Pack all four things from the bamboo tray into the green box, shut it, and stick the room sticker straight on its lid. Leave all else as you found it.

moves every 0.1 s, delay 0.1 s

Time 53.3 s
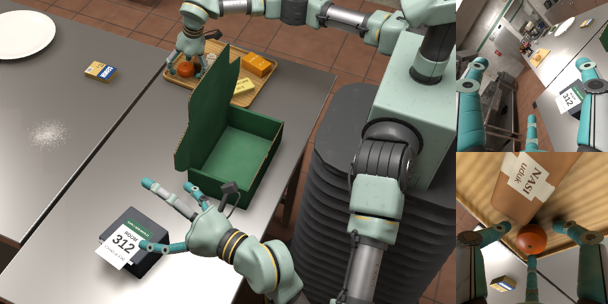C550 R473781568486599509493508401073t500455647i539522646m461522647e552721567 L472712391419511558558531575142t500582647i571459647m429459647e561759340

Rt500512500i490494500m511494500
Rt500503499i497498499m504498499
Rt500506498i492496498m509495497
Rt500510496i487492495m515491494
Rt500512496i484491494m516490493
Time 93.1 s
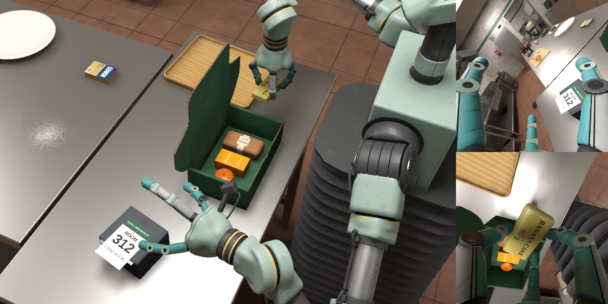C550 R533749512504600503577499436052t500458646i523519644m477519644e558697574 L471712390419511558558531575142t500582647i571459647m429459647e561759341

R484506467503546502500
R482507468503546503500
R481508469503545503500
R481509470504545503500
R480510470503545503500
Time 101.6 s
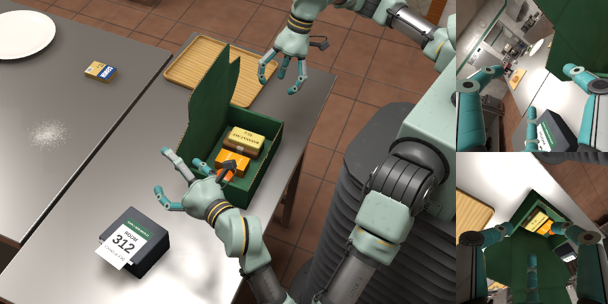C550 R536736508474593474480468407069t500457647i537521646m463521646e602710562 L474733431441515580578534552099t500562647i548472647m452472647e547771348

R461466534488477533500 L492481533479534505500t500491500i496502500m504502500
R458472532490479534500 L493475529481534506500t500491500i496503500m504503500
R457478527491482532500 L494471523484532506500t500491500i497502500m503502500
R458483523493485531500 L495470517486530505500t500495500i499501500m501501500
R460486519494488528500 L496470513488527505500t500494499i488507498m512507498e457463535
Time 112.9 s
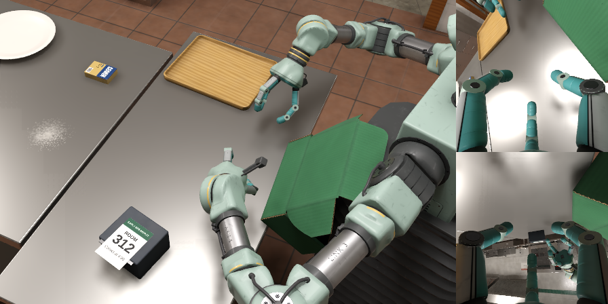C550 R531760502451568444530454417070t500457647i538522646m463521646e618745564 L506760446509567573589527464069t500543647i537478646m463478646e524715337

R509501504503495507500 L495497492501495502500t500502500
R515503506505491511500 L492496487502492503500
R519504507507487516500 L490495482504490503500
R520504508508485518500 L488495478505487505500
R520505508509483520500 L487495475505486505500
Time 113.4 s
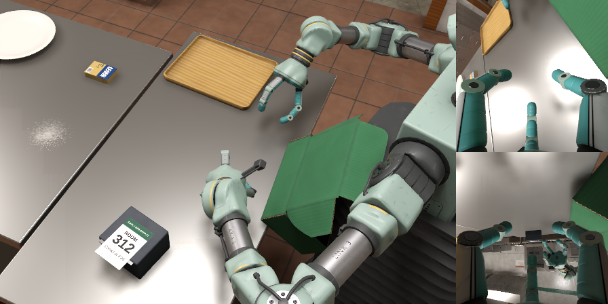C550 R533761503449565444540460418073t500455647i538523646m462522646e623747565 L503759444503566575591529471073t500545647i539477646m462477646e527708334

R518504507510483520500 L487495473506485507500
R516504505510483521500 L487495471506485507500
R514503504510484521500 L490497470506485508500
R512503503510484521500 L493498469506486509500
R510502503510485521500 L498501468506488510500
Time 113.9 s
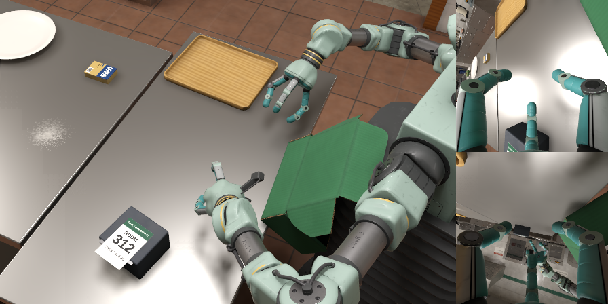C550 R539763506446559440565484425073t500455647i538523646m461522646e633749567 L498758434484560578592538490073t500545647i539477646m462477646e535692330

R509502502511485520500 L504503468506490511500
R507501502511485521500 L508505469505493511500
R506501501511485520500 L512506470505495511500
R505501500511485520500 L515507472504498511500
R504500500512486521500 L518508474504500510500
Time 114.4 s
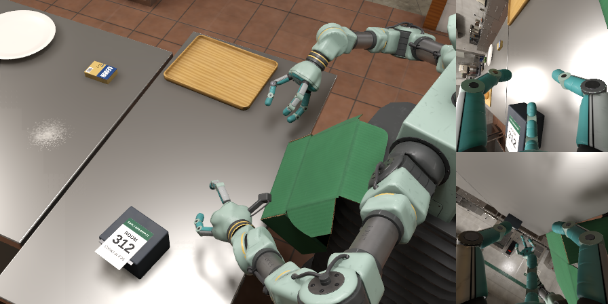C550 R542764506443553437579513440073t500455647i538523646m461522646e639751568 L498759422466551579587550505073t500545647i539477646m462477646e542683328

R504500499512486521500 L520509476503502509500
R504500499512486521500 L522510477503504508500
R505500499512486520500 L523509478502506508500
R505500500513486520500 L524510479502507508500
R506500500513487521500 L525510480502508508500
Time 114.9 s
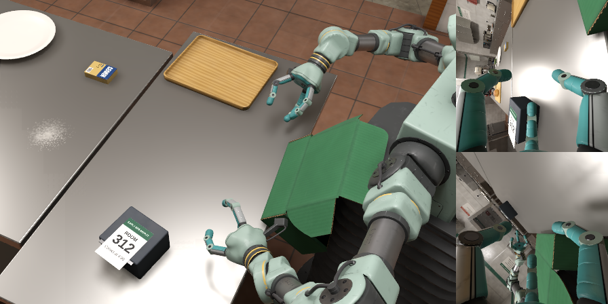C550 R543764506442548434581542459073t500455647i538523646m461522646e642753567 L504763413462543582580560506073t500545647i539477646m462477646e547682325

R507500501513487521500 L525510480502509507500
R508501500513487521500 L525510480502510507500
R509501501513487521500 L525510481502510507500
R511502501514487521500 L525511482502511507500
R513502502514487520500 L525511482502511507500
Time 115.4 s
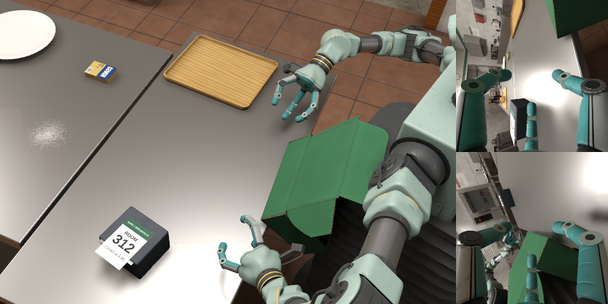C550 R545765506442544432571568482073t500455647i538523646m461522646e645754567 L513767405468537587574567498073t500545647i539477646m462477646e548682325

R516503502514487520500 L526511482502512506500
R518504502513487520500 L526511482503512506500
R520505502513487521500 L526511483503513506500
R522506503513487521500 L526511484503513507500
R525507502513487521500 L526512486503514507500
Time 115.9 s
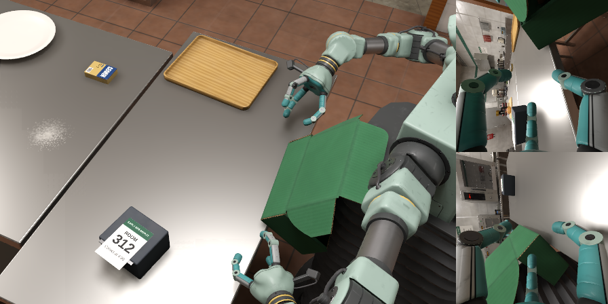C550 R552766506442540429549586509073t500455647i538523646m461522646e653755567 L523771398480531593566574490073t500545647i539477646m462477646e546687325

R527508502514487521500 L527513487502514507500
R528509501513487521500 L527514489503515507500
R530510499513487521500 L527514491503515508500
R530512498512487521500 L526515495503516508500
R531513496512487521500 L526516500503515508500
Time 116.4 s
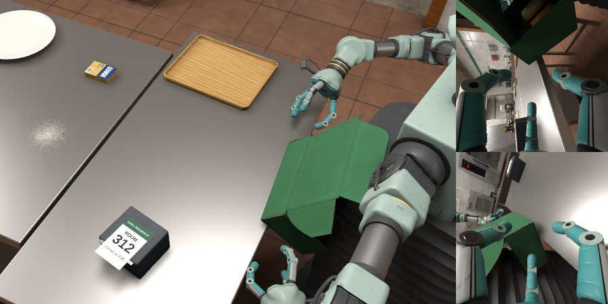C550 R560770507444538427525593529073t500455647i538523646m461522646e661755567 L532776394493527596557580482073t500545647i539477646m462477646e544691324

R530514492512486521500 L524517507503514508500
R529515489511486521500 L522517513503513508500
R527516484511486522500 L518516518503511507500
R524516480510486522500 L516515522503509506500
R520516474509486522500 L513513523502507506500
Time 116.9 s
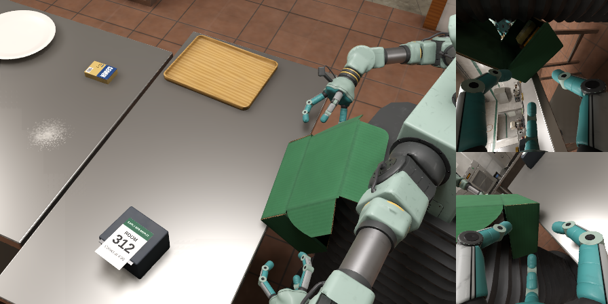C550 R571775504447535422493589545073t500455647i538523646m461522646e671757564 L541783396508523597545586476073t500545647i539477646m462477646e539700326

R515516470508486522500 L511511524502506505500
R510514470506488519500 L509509522501504504500
R506511475504491515500 L507507518501503503500
R503507483 L504504512
R502503491501497505500
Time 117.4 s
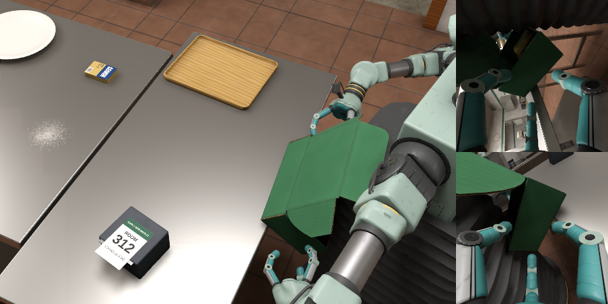C550 R577781493452529417462578549073t500455647i538523646m461522646e673764560 L545787405514521597538589475073t500545647i539477646m462477646e535707328

hold
hold
hold
hold
R500499499500499501500 L504497504500500502500
R499500497500499502500 L507496509500499503500
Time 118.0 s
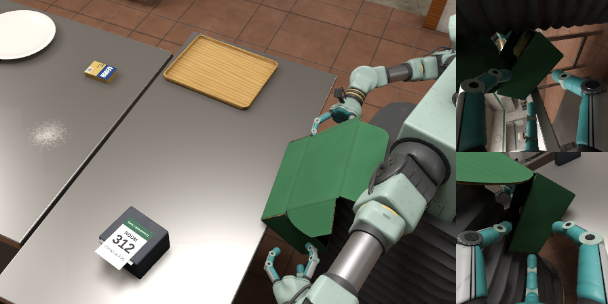C550 R577782491453528416458576549073t500455647i538523646m461522646e672765559 L546788406514521597537590475073t500545647i539477646m462477646e535709328

R498500493 L510496515
R497500490 L510497520
R497500487500500501500 L510497523
R496500486 L509497523
R496500486 L509497521
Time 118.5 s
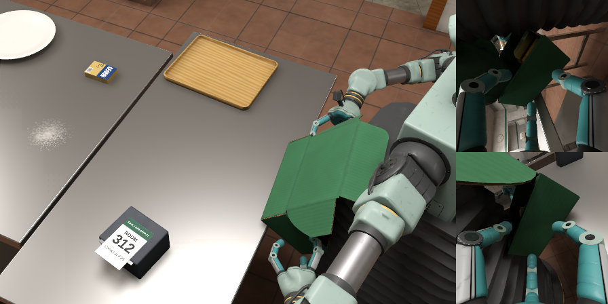C550 R575782488453527416456575549073t500455647i538523646m461522646e671767558 L548787412513521597535590476073t500545647i539477646m462477646e534710328

R496500488 L508497518
R498499490 L506498513
R499499492 L505498510
R499499494 L504498507
R499499495 L503498506
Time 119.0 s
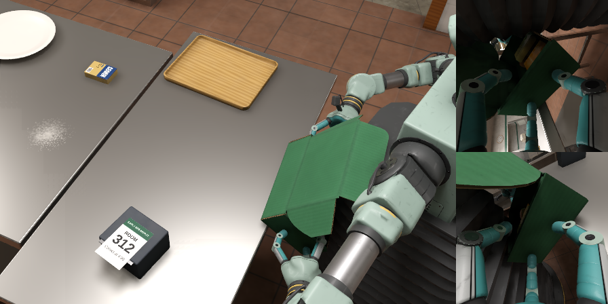C550 R574782484453527416456575549073t500455647i538523646m461522646e668769557 L551787418513521597535591475073t500545647i539477646m462477646e533712329

R499499495 L503498505
R499499495 L503499505m500500501
R499500495m500500501 L503499506
R499500494i501500501 L503499507
hold
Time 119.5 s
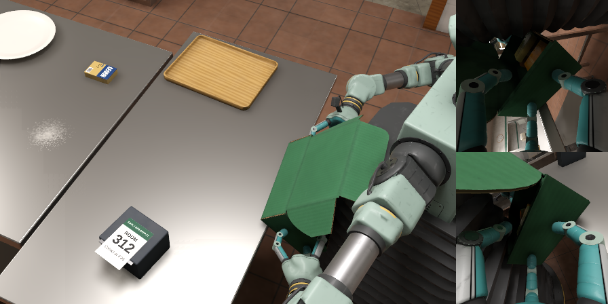C550 R574782483453528416456575549074t500455647i538523646m461522646e667769556 L551787419512522597535591475074t500545646i539477646m461478646e533712329

hold
Ri502500501 Lm500500502
hold
Lm500499502
Rm501500502
Ri503500502
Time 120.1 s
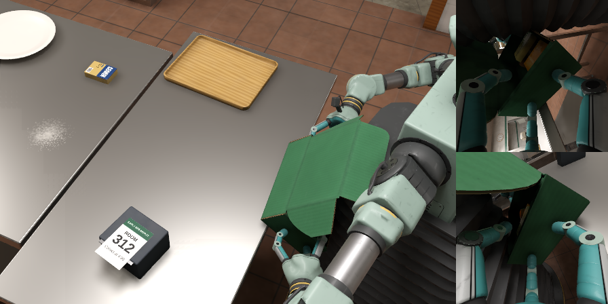C550 R574783483453528417456575550074t500455647i538523646m461522646e667769557 L551787419511522597535591475074t500545646i539477646m461478646e533712329

R498498494 L502497507m499499502
R496496494 L501495508502501499500
R494494494 L499493508
R492492495 L497491509
R490490496i505499501 L495488509m499497502
R489488496i507499501m503499500 L494487510m498496502
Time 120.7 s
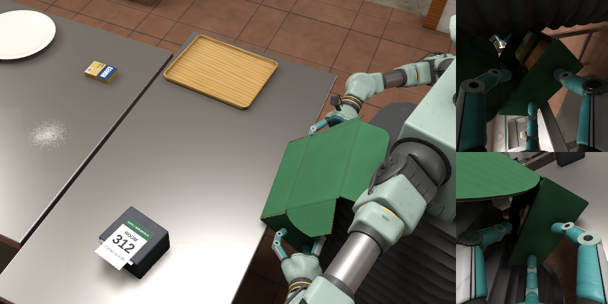C550 R573781484453528417457575550074t500455647i536523647m459524647e666769557 L550785419511522597535591476074t500548647i539477646m462480646e533712329

R488487496m504499500 L493485510501502499500t500496500m498495502
R488485497498499500500i508498501m505498500 L492484511501502498500m498494502
R486483498497499498500i508498501 L490481512500502496500t500496500
R484481500496500495500i508497501 L487478514499503494500t500496500m499493501
R482479501494500493500m504497500 L485475515497503491500m499493501
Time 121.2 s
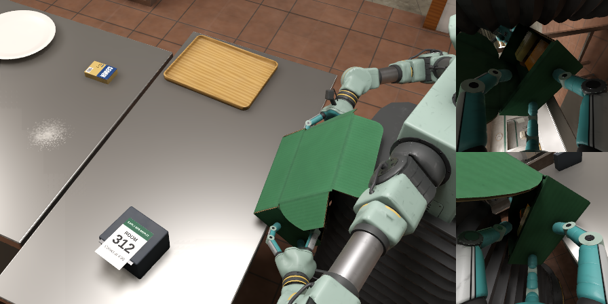C550 R569777485453529417458576550075t500455647i538524647m461524647e662768558 L546781420511522597536590475074t500546647i539477646m460480647e535708328

R481478502493501491500i507496501 L484474516496503489500e507486496
R481478503492501489500 L483473517495503487500
R482478503492501488500i505494500m501496500 L483474517495503486500m502494501
R482479503491501488500i503493500m500495501 L482475517495503486500
R481481504491501488500m499494501 L482477518496503486500
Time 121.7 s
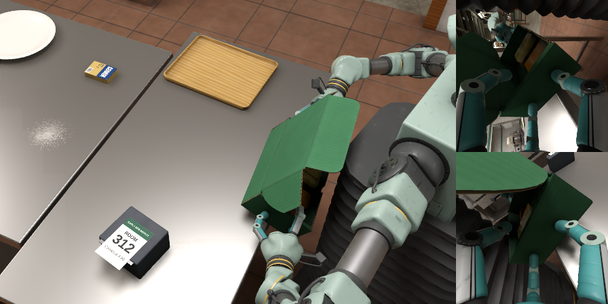C550 R562770488455529416471584545076t500455647i543526647m464525646e654765561 L538773424517528595548582468074t500544646i539477646m458478647e538701326

R479484505491501488500i501492500 L480480519496503486500m504494500
R477487506491501488500i500493500m498494501 L478482520496503485500t500500501
R475491507491501487500i500493500m497493501 L475486522495503485500m505494500
R473494508491501487500i499494500 L474489523495503485500
R471496509492501487500m497492501 L472492524495502485500
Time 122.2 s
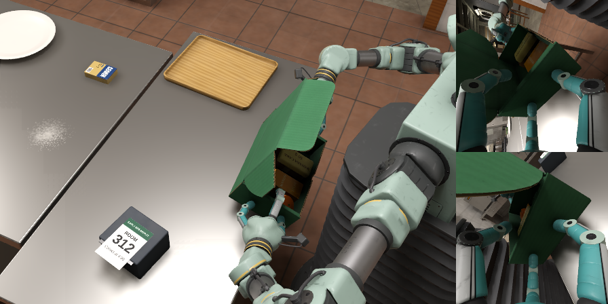C550 R554766493458529414487592538075t500455647i542522646m463524646e646762562 L529767429524532592560569460074t500544647i539477646m460477647e535698328

R470498509492501488500i499495500 L471494524496502486500t500500499
R470498509492501488500m498492501 L471495525496502486500m504495501
R469499510492501489500 L470497525496502487500
R469500510492501490500i500497501m499493500 L470498525496502488500
R468501510493501491500 L470499525497501489500t500500501
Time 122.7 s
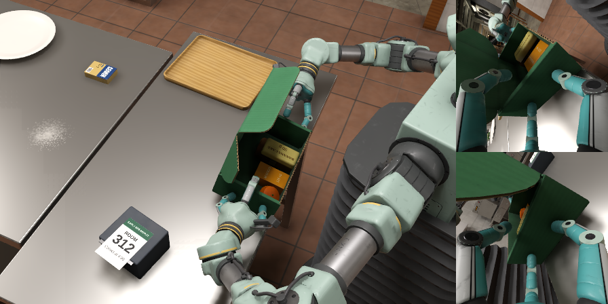C550 R541766500461529413505595529074t500455647i539521646m460522647e634759562 L515766436533535588570554452074t500544646i539477646m460477647e528709333

R468502510494501493500i501498501 L471500525498501490500m505495500
R468502510495501494500 L471501525498501492500t500501501
R468503510495501495500i501499501m500494500 L472502525499501493500m505495500
R468503510495501495500i501499502 L472503525499501493500
R470503509495500495500m501494500 L473503524499501493500t500500501e480532530
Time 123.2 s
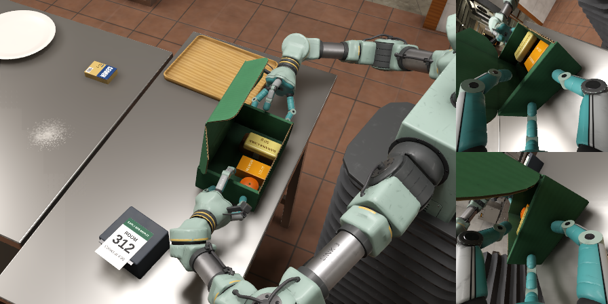C550 R531768506462528412513596525074t500455647i539521646m460522647e625757560 L504767443537536586574545449074t500545646i539477646m460477647e523720338

R472502508495500495500i501500501m501494500 L475503523499501494500m505495500e481528530
R476502505496500496500i501499501 L479502520500501495500
R480501503496500497500 L484501518500501496500m505495500
R487499499 L491499514
L498498511501500498500
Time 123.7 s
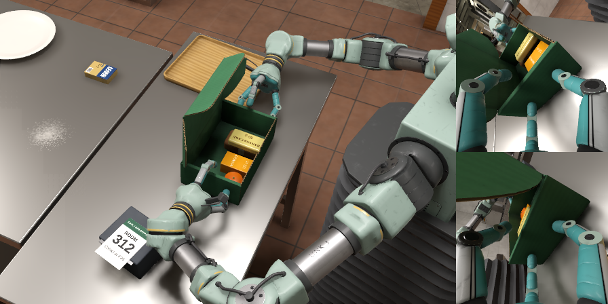C550 R521770511463528411520596521075t500455647i540523647m461523646e615754557 L494769448540536584576538448074t500545647i539477646m461477646e517729347

Ri499498500
Rm501493501
L505497506
R499497492 Lm505496500
hold
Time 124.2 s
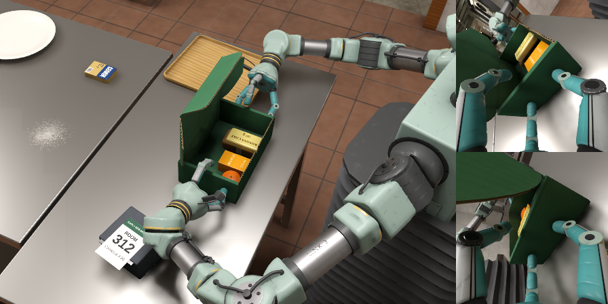C550 R520770512463527411520596521075t500455647i540523647m460523647e613753556 L493769449541536584576537447074t500545647i539477646m461477646e516731349

hold
Ri499497500
R499496492498500500500m502492500
R498495491496500498500 L505495507500500497500
R496494491495500495500 L503493509498500494500m504496501
R493491493492500491500m502491500 L500487511496500490500
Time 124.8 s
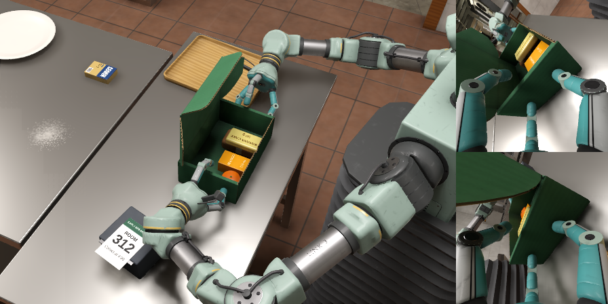C550 R520770512464527411521595521075t500455647i539522647m460523647e612753556 L492769449541536584577537447074t500545647i539477646m462477646e516731349

R490488495490500488500i498498500 L497483513494500486500
R488485498488500486500m502491500 L495479515492499483500t500500499
R486483499487500484500 L494477516491499482500
R485483499487500483500i498497500 L493478517491499481500m504497500
R484483500487500482500m503491499 L492480516491499480500t500501501
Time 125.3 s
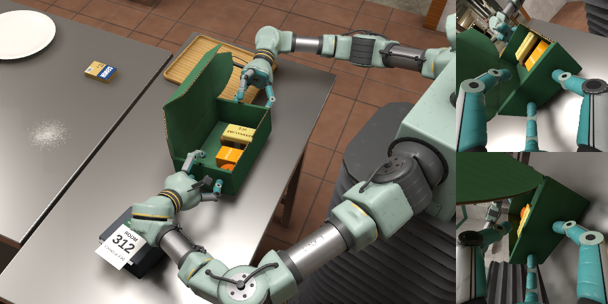C550 R517767514468524408537592511075t500455647i539523646m460523647e606749554 L489764451546538580582517445074t500544646i539477646m461477647e513730354

R483484499488500482500 L491483516492499480500
R483485499489500482500 L490485515493499480500
R484487498490500484500i497497500m503492500 L491488515494499482500
R486489497492500486500 L493490514495499484500t500501501m505497500
R488489496493501489500m503492501e453473457 L494492513496499486500
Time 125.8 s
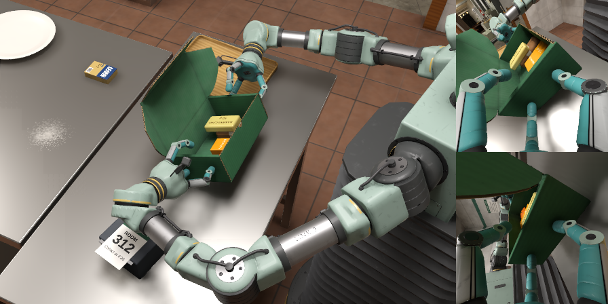C550 R511763517474518405560580499074t500455647i540522646m461522646e591739546 L483758454554535576583489446075t500545646i539477646m460477647e507730365

R492490494495501493500i496497500e462480462 L494493513496499486500m506498500
L494493512496499487500
Ri496497501m500494502 Lt500502501
L501495510499499494500m507499500
R499496490499501500500m498497502
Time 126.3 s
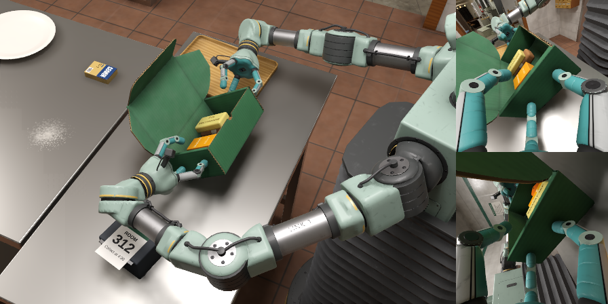C550 R509761518476516404565576496071t500455647i539522647m464519646e583734538 L479757456559531575581475447075t500546647i539477646m461476646e504730372

R499496490m498498502 Lm506499501
Rm498498502
Ri498497500m497499502
Lt500499500m505500500
R499496490i499496499m497499501 L508498508
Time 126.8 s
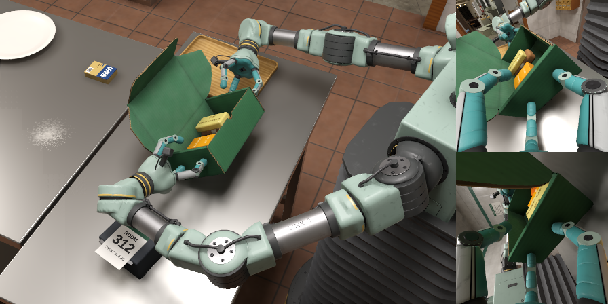C550 R509761518476517404566575496072t500455647i537524647m462521647e583734538 L479756456559531575581473447074t500546647i539477646m462477647e504730373

R501495490500500504500i500496499 L513497506502499502500m504500500
R504495490502499506500m498499501 L518497505504498505500t500498501
R508496488504499510500i501495500 L521499502506498508500m503500500
R511497485506500513500i502494500 L521502500509498511500
R513499483508501515500m497497502 L521507498510499513500t500497500
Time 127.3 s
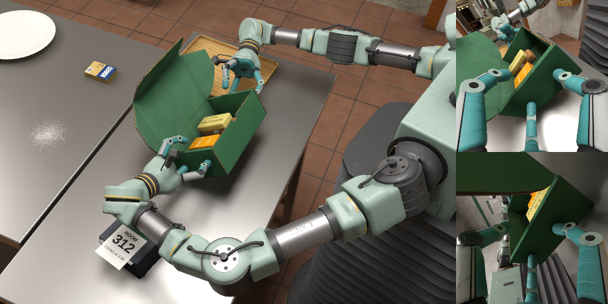C550 R511761517477519405560580501074t500455647i537525646m462524646e589738544 L482757455556532576583481447075t500547647i539477646m462477646e506730367

R514501481509502518500i502493501m497496502 L521510497512500515500t500497500m503501501
R515503480509502519500 L522514496512500516500
R515505480510502520500i502492501 L522516496513500517500t500497500m503501501
R515507480510502520500i503492500m496495501 L522517497513500517500t500496500
R515509481509501520500i503491500 L521517498512500517500
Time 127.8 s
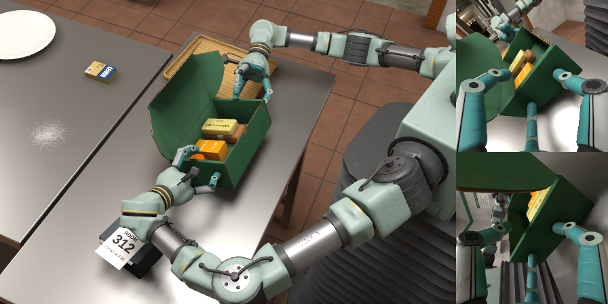C550 R517764513471527408542590513073t500455647i538524647m462523647e603748553 L488762451550532581584507446075t500546647i539477646m461478647e511731357

R514510482508501519500m495496501 L520516499511500516500
R512511483507500518500 L519516500511500515500t500495500
R510511484506500516500 L517514501510500514500
R508510486505500514500 L515512503508500512500
R507509487503500512500m495498502 L513510504507499509500
